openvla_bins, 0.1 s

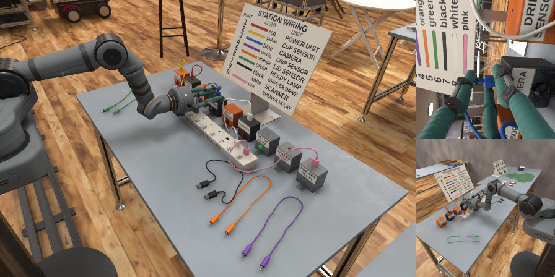R 34 -187 1190, 82 -25 52, 34 93 -9, 32. Base. Camera 694, 0 -78 -62

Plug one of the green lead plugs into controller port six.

119 130 121 128 128 128 64 128 128 128
